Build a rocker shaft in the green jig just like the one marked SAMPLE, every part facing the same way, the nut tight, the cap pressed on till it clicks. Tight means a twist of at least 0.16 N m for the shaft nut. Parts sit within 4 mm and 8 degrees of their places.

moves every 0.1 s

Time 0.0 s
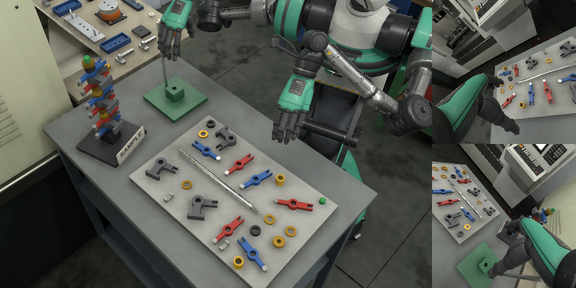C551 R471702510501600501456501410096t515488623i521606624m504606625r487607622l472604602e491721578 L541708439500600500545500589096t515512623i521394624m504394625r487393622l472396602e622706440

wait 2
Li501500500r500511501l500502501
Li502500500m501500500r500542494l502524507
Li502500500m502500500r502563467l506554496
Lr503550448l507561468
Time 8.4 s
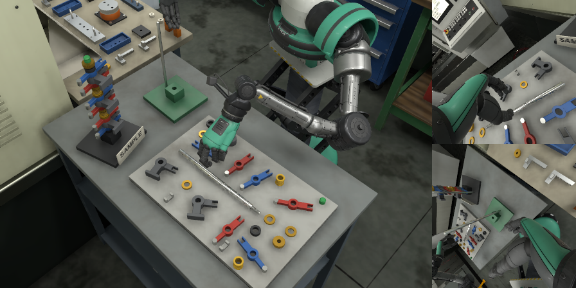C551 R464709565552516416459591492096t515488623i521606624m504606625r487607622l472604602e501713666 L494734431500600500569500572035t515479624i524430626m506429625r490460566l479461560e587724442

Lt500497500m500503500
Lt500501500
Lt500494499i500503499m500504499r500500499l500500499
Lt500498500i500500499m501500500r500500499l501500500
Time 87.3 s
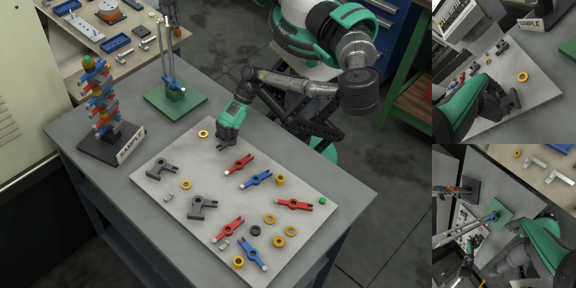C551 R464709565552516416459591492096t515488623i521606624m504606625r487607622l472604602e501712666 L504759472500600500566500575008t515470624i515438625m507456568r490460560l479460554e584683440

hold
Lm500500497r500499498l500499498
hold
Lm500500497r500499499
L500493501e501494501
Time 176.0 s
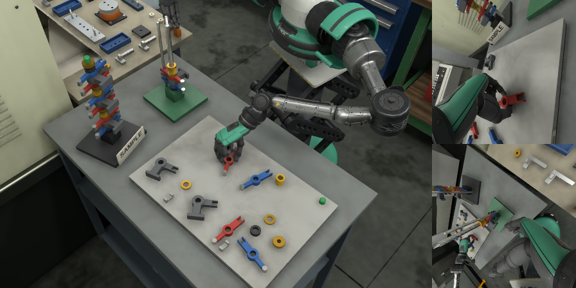C551 R464709565552516416459591492096t515488623i521606624m504606625r487607622l472604602e501713666 L505760448502594466600500507018t514476624i515431625m507455563r490457556l478458551e607700438

Lt500509500i500492500m500501505r500502504l501502502
Lm500502507r500501503l501503503
Lt501505500m500502507r500502507l500501504
Lm499500506r500500504l500501503
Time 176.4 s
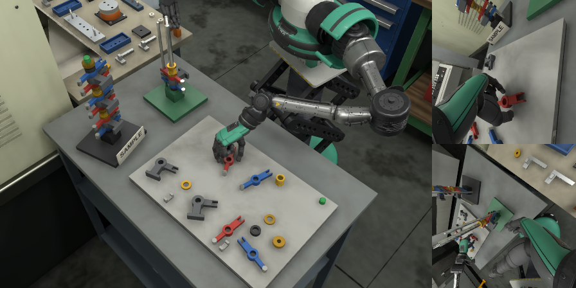C551 R464709565552516416459591492096t515488623i521606624m504606625r487607622l472604602e501713666 L505760448502594466600500507028t515484624i515423625m507458570r490459561l478461555e607700438

Lm499499504r500500504
Lm500499503r500500502l500500502
Lr500500502l501500502
Lm500500501r500500502
Ll501500502
Lr500501501
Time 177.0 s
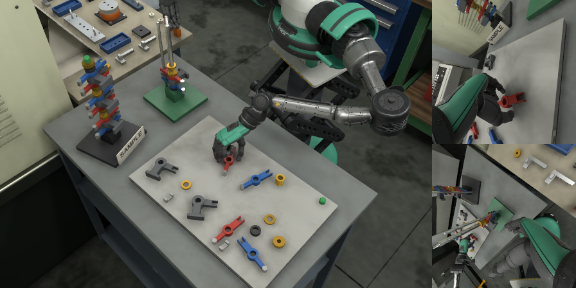C551 R464709565552516416459591492096t515488623i521606624m504606625r487607622l472604602e501713666 L505760448502594466600500507029t515484624i515423625m506457574r490459565l479461558e607700438

L500491500501500500500r500501501
L500480499502501500500l500500501
L501477497510504499500
L503482495521508497500
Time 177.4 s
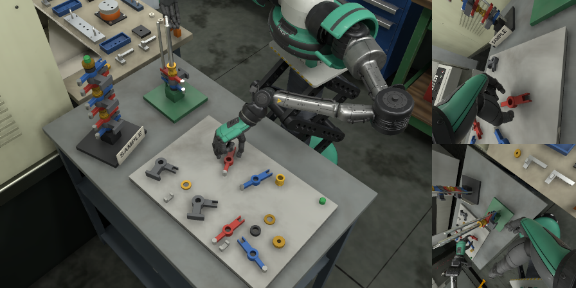C551 R464709565552516416459591492096t515488623i521606624m504606625r487607622l472604602e501713666 L505754448502596472600499504029t515484624i515423625m506457574r490460566l479461559e609699438

L504488493528511496500
L503491492531512497500
L502493492532512497500
L502495493532511497500
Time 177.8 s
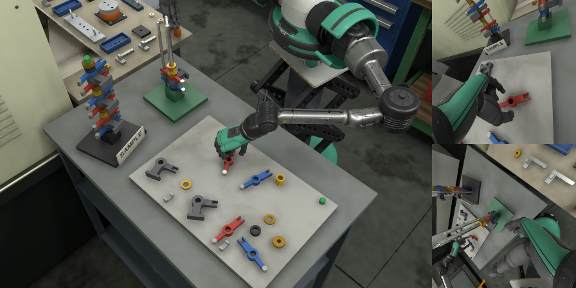C551 R464709565552516416459591492096t515488623i521606624m504606625r487607622l472604602e501713666 L506751447505600507599496489029t515484624i515423625m506457574r490460566l479461559e611698439

L501495494529510497500
L501497495525509498500
L501498497516507499500
L501499499507503499500
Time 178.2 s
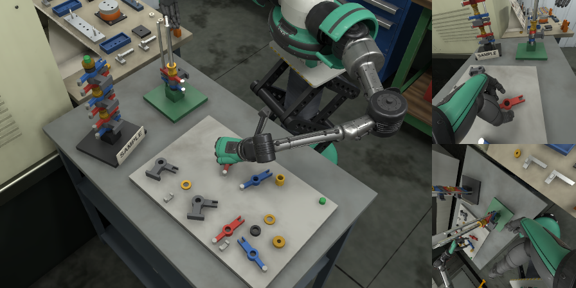C551 R464709565552516416459591492096t515488623i521606624m504606625r487607622l472604602e501713666 L507749446513589544596500473029t515484624i515423625m506457574r490460566l479461559e604701438

L500499500
hold
hold
hold
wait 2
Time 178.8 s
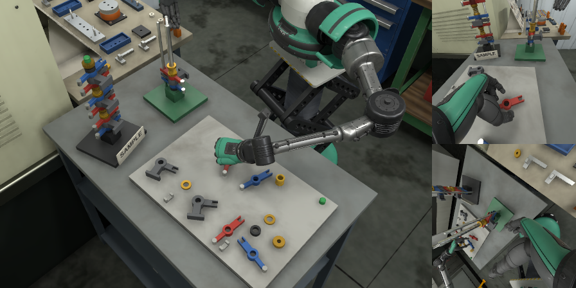C551 R464709565552516416459591492096t515488623i521606624m504606625r487607622l472604602e501713666 L507748446513588545596500472029t515484624i515423625m506457574r490460566l479461559e604701437

L496508501
L493516501
L493521501
L495519501e494502500
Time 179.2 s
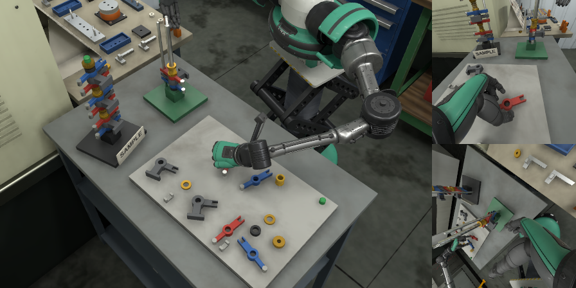C551 R464709565552516416459591492096t515488623i521606624m504606625r487607622l472604602e501713666 L505754446513588545596500472029t515484624i515423625m506457574r490460566l479461559e601703437

L498518501
L499514500
L501510500500501500500
hold
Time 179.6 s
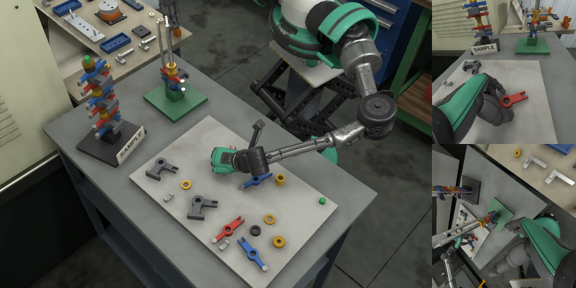C551 R464709565552516416459591492096t515488623i521606624m504606625r487607622l472604602e501712666 L504760447514588545596500472029t515484624i515423625m506457574r490460566l479461559e599704437

hold
hold
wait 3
Lt500495500i500505500
hold
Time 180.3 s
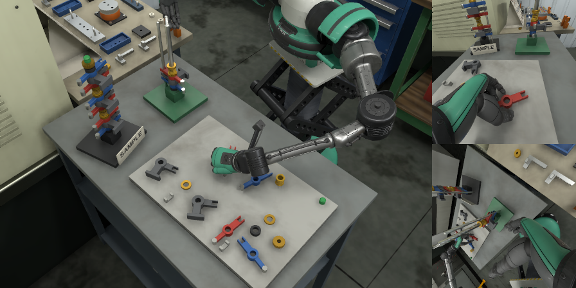C551 R464709565552516416459591492096t515488623i521606624m504606625r487607622l472604602e501712666 L504760447514588545596500471028t515483624i515424625m506457574r490460566l479461559e599704437

Lt500495500i500505500
Lt500496500i500505500
Lt500496500i500505500
Lt500496500i500505500
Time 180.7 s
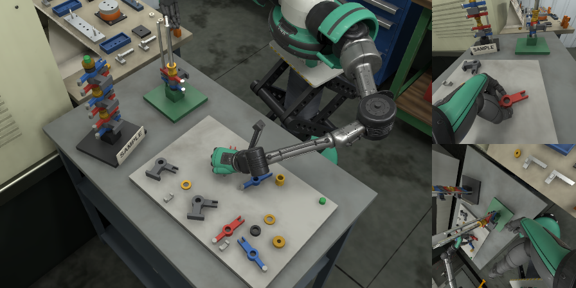C551 R464709565552516416459591492096t515488623i521606624m504606625r487607622l472604602e501712666 L504760446514588545596500471018t515477624i515431626m506457574r490460566l479461559e600704437

Lt500496500i500505500
Lt500496500i500505500
Lt500499500i500501500
Lt500496499i500506498r500500499
Lt500491498i501510497m500500497r500500497l500500498
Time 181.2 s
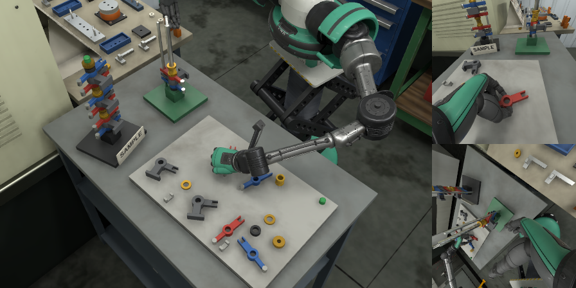C551 R464709565552516416459591492096t515488623i521606624m504606625r487607622l472604602e501712666 L504760446514588545596500471015t515475625i515434625m506457574r490460566l479461559e599704437

Lt501487497i502514496l501500497
Lm500500497r500500497
Lt501486497m500500497r500500497l501499497
Lm500500497r500500497
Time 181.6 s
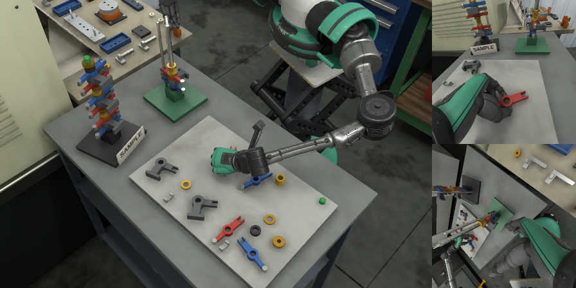C551 R464709565552516416459591492096t515488623i521606624m504606625r487607622l472604602e501712666 L504760446514588545596500471014t515474624i516435625m506456570r490460562l479460556e599704437

Lm500500497r500500497l500500498
Lm500500497r500500497l500500498
hold
Lm500500497r500499497l500499498
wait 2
Lm500499498r499499499l500499499
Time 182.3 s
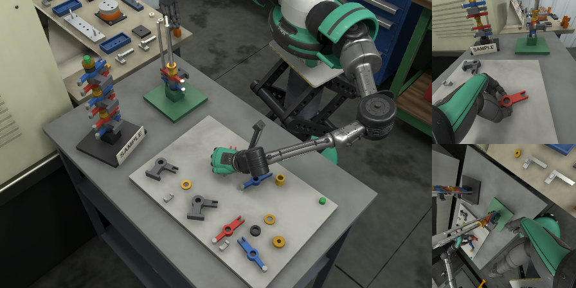C551 R464709565552516416459591492096t515488623i521606624m504606625r487607622l472604602e501712666 L504760446514588545596500471014t515474625i516434625m506456564r490459557l479459552e600704437

L500493500
L500481500
L498469503500498500500r500498499
L496461509500494500500
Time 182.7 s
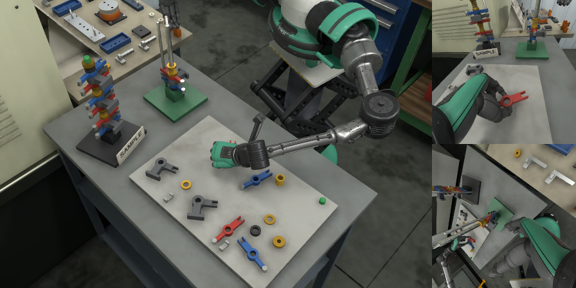C551 R464709565552516416459591492096t515488623i521606624m504606625r487607622l472604602e501712666 L504751447513588545596500473014t515474625i516434625m506455563r490457556l478459551e601702437

L492457517500490500500
L489454523500486500500
L486453528500483500500e510485501
L485453530500481500500e507484501
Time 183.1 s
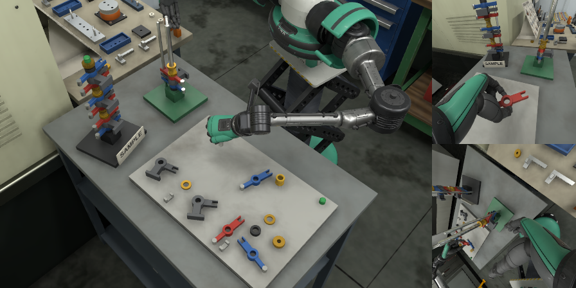C551 R464709565552516416459591492096t515488623i521606624m504606625r487607622l472604602e501712666 L500735456505588546600500491014t515474625i516434625m506455563r490457556l478459551e605697438

L485452530501481500500
L486453530501482500500
L485452530500482500500
L485453530500482500500
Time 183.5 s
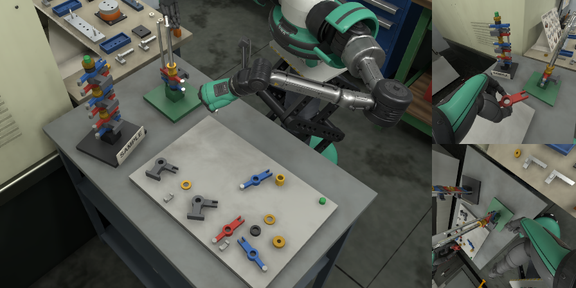C551 R464709565552516416459591492096t515488623i521606624m504606625r487607622l472604602e501712666 L492713470491588546598500521014t515474625i516434625m506455563r490457556l478459551e603691438

L486453530500481500500e482477503
L486453530500481500500e479472504
L485452530500481500500e474468507
L485452530501482500500
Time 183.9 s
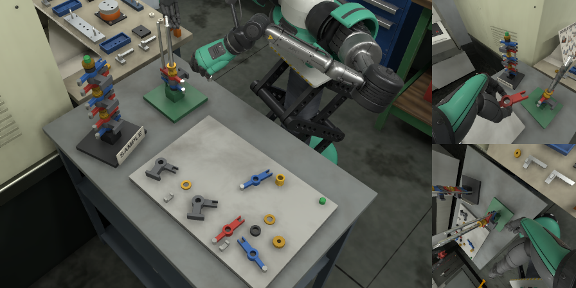C551 R464709565552516416459591492096t515488623i521606624m504606625r487607622l472604602e501713666 L486693482479588541589500546014t515474625i516434625m506455563r490457556l478459551e594680439

L484455531501482500500
L482458533500483500500
L478465535500486500500
L474474537500489500500e462469527
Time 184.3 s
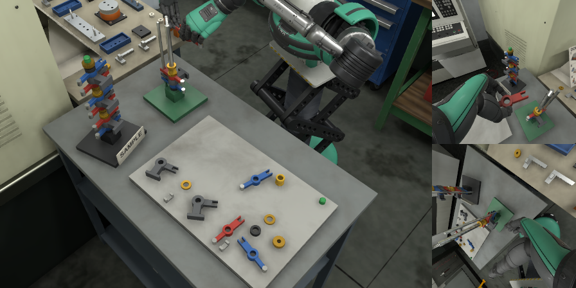C551 R464709565552516416459591492096t515488623i521606624m504606625r487607622l472604602e501712666 L477677496470588536576499565014t515474625i516434625m506455563r490457556l478459551e579666447

L471484537500492500500e463474529
L469493536500495501500e464481529
L471500532e468489525
L475502526e474493521
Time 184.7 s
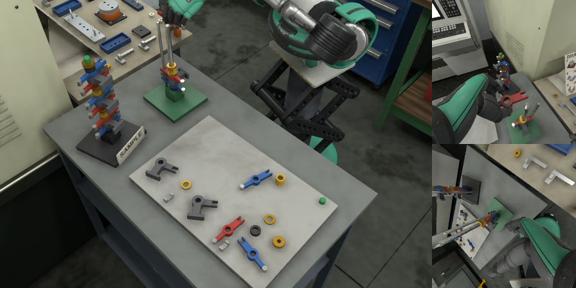C551 R464709565552516416459591492096t515488623i521606624m504606625r487607622l472604602e501713666 L465675510468588534572499569014t515474625i516434625m506455563r490457556l478459551e564658458

L483502517
L493501508
hold
hold
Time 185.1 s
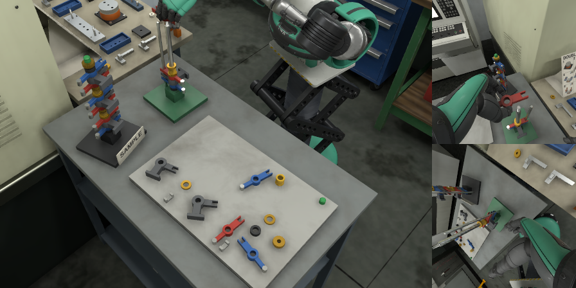C551 R464709565552516416459591492096t515488623i521606624m504606625r487607622l472604602e501712666 L461675513468588534572500569014t515474625i516434625m506455563r490457556l478459551e560657462

hold
hold
hold
Lt502486496i501512497
hold
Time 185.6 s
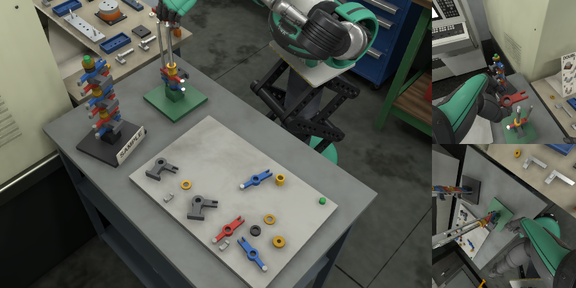C551 R464709565552516416459591492096t515488623i521606624m504606625r487607622l472604602e501712666 L461675513467588534572500569014t516473624i515434625m506455563r490457556l478459551e560657462

hold
hold
L499500508t501488497
L497501515
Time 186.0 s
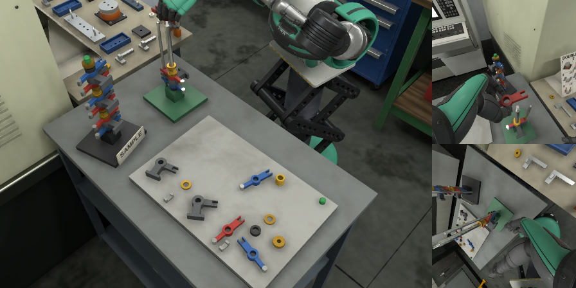C551 R464709565552516416459591492096t515488623i521606624m504606625r487607622l472604602e501712666 L461676515468588535572500569013t516473624i515434626m506455563r490457556l478459551e560657462

L497501519t501490497i502512497
L497502517501499500500
L499505510i502511497
L500509503
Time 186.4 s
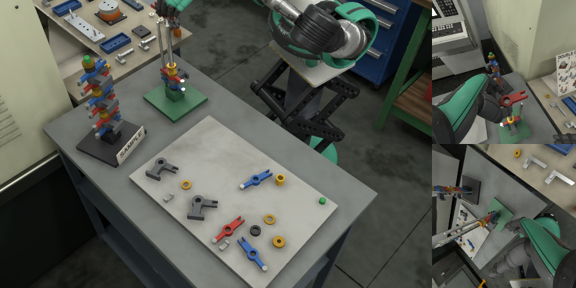C551 R464709565552516416459591492096t515488623i521606624m504606625r487607622l472604602e501712666 L460677521467588535572499570014t516473624i515434626m506455563r490457556l478459551e556656466

L501513500
L500515500t500490498
L500516500
L500516500e501503497
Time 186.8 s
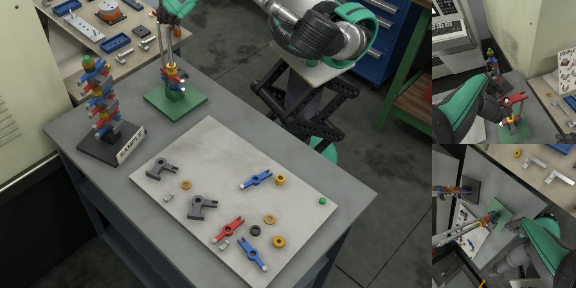C551 R464709565552516416459591492096t515488623i521606624m504606625r487607622l472604602e501712666 L460684521467588535572499570014t515474624i515434625m506455563r490457556l478459551e556658464

L501516499i501510498e502502497
L502513498
L502508499
hold
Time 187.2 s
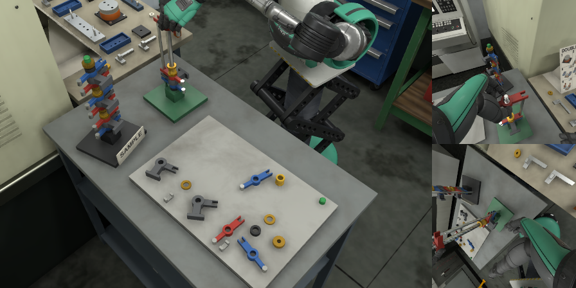C551 R464709565552516416459591492096t515488623i521606624m504606625r487607622l472604602e501713666 L460688520467588535572499570014t515474624i515434626m506455563r490457556l478459551e557659463

hold
L500499500
hold
hold
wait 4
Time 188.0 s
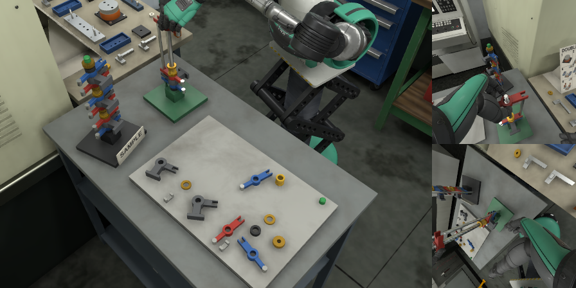C551 R464709565552516416459591492096t515488623i521606624m504606625r487607622l472604602e501713666 L460688520467588535572499570014t515474624i515434626m506455563r490457556l478459551e557659463

L501500500
hold
hold
hold
L501504500500499500500
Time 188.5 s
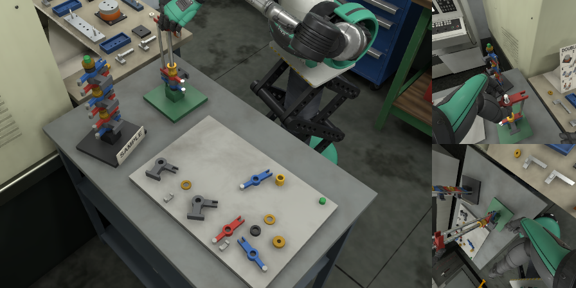C551 R464709565552516416459591492096t515488623i521606624m504606625r487607622l472604602e501713666 L460689520467588535572499570014t515474624i515434626m506455563r490457556l478459551e557659463

L501510500
L500521500500499499500
L500531500
L500539501e496511495
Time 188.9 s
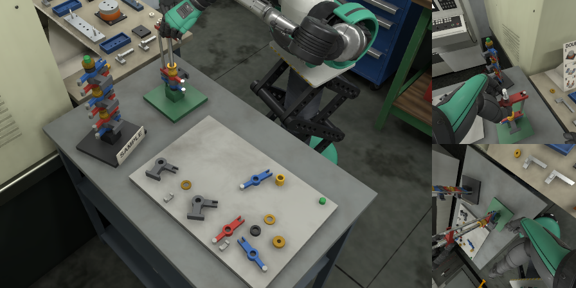C551 R464709565552516416459591492096t515488623i521606624m504606625r487607622l472604602e501713666 L461697520467588535571498571014t515474624i515434626m506455563r490457556l478459551e555662462

L500543500e496512495
L500544501e495512496
L500543501
L500535501500501501500
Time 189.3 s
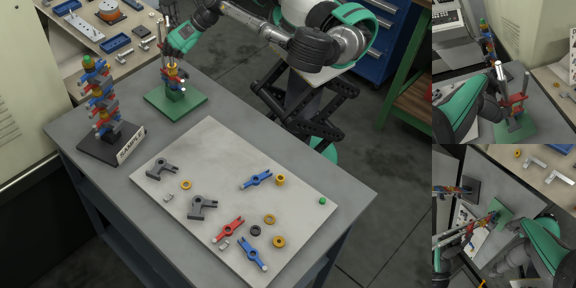C551 R464709565552516416459591492096t515488623i521606624m504606625r487607622l472604602e501712666 L460715521467588535571498571014t515474624i515434626m506455563r490457556l478459551e553667460

L501528500
L501519500
L501512500
L500506501
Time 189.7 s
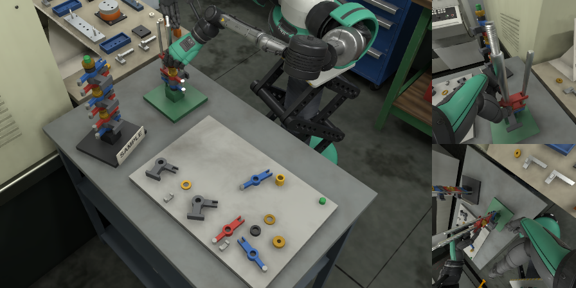C551 R464709565552516416459591492096t515488623i521606624m504606625r487607622l472604602e501712666 L460724521467588535571499570014t515473624i515434626m506455563r490457556l478459551e552671459

hold
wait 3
L501500500
hold
hold
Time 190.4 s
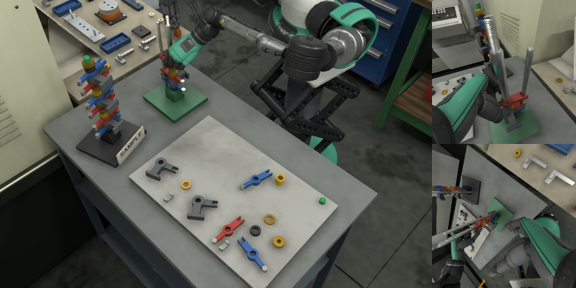C551 R464709565552516416459591492096t515488623i521606624m504606625r487607622l472604602e501712666 L460725521467588535571499570014t515473624i515434626m506455563r490457556l478459551e552672459

L500500500
hold
Lt500493499i501508498
Lt500498499i500503499
Lt500501500i500499500
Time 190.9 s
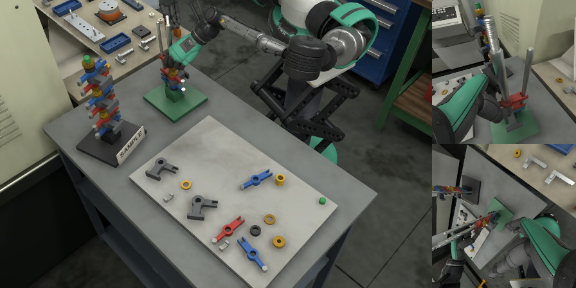C551 R464709565552516416459591492096t515488623i521606624m504606625r487607622l472604602e501712666 L460725521467588535571499570015t515475624i515433626m506455563r490457556l478459551e552672459

Lt500501500i500498500
Lt500501500i500498500
Lt500502500i500498500
Lt500505500i500494500m500500502r500501501l500501501
Lt500507500i500492500m500501506r500501502l500501504
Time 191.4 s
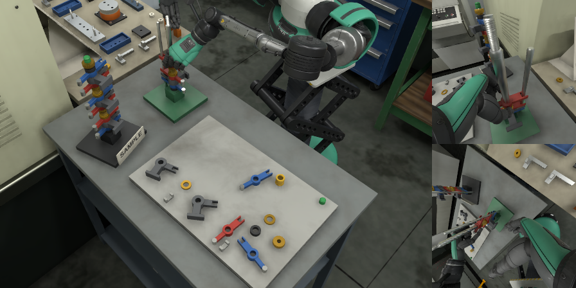C551 R464709565552516416459591492096t515488623i521606624m504606625r487607622l472604602e501712666 L460725521467588535571499570020t515477624i515430626m506455563r490457556l478459551e552672459

Lt500505500m500500506r500502506l500501503
Lt500503500m500500506r500501504l501501506
Lm500500506r500501507
Lr500501505l501501504
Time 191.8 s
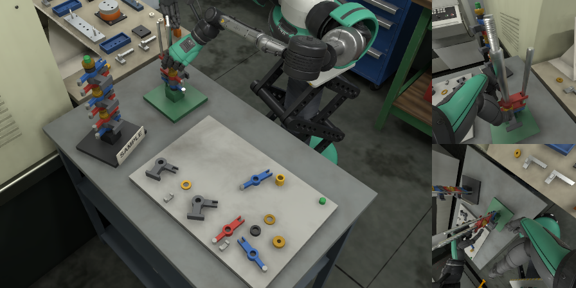C551 R464709565552516416459591492096t515488623i521606624m504606625r487607622l472604602e501712666 L460725521467588535571499570028t515482624i515423626m506456571r490459562l479461557e552672459

Lr500501503
Li500501500m500500501r500500501
Lr500500501
hold
L501498499
L504490496
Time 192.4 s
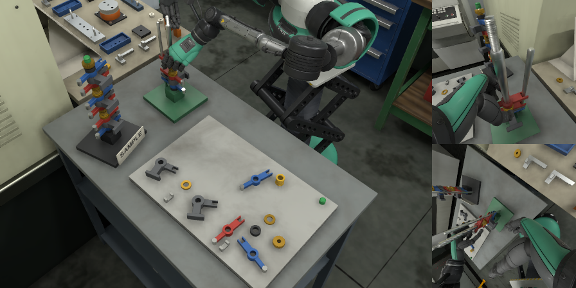C551 R464709565552516416459591492096t515488623i521606624m504606625r487607622l472604602e501712666 L460724520467588535571499570028t515483624i515424626m506456574r490460566l479461559e552672459

L509481490e514490494
L518478481
L526481471
L527489462498503499500
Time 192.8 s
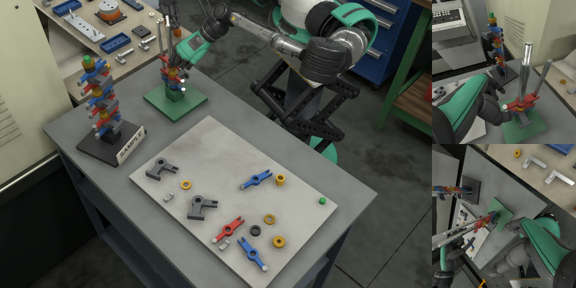C551 R464709565552516416459591492096t515488623i521606624m504606625r487607622l472604602e501713666 L468716511467588535571499570028t515483624i515424626m506456574r490460566l479461559e561669453

L524498455496506498500e543507475
L516508449495509498500e541512478
L509514447494512497500
L505517446493513497500
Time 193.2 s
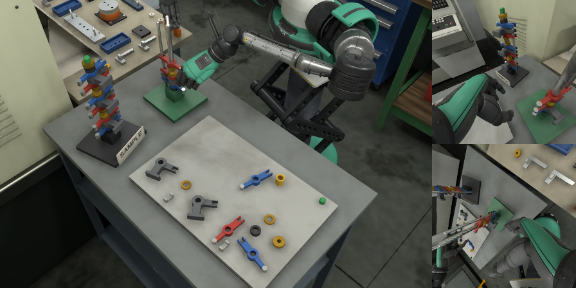C551 R464709565552516416459591492096t515488623i521606624m504606625r487607622l472604602e501713666 L474719493473591532579502561028t515483624i515424626m506456574r490460566l479461559e578674444

L505518445492513498500
L505517445492514498500
L506517446492514497500e521512494
L506517446492513497500
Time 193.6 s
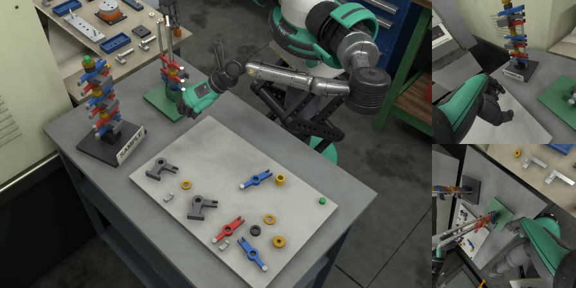C551 R464709565552516416459591492096t515488623i521606624m504606625r487607622l472604602e501713666 L477727467484595526591504542028t515483624i515424626m506456574r490460566l479461559e589682439

L505516446492513498500
L505518446493514498500
L505518446493514498500
L506517446492513498500
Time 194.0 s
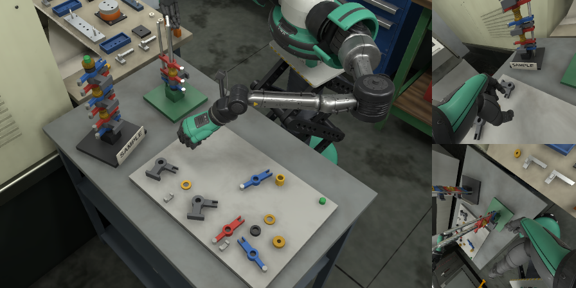C551 R464709565552516416459591492096t515488623i521606624m504606625r487607622l472604602e501712666 L480735444491598518597504523028t515483624i515424626m506456574r490460566l479461559e593687438

L506516446492513498500e497508499
L506517447492514498500e494506500
L506518447492514498500
L506517446492513498500
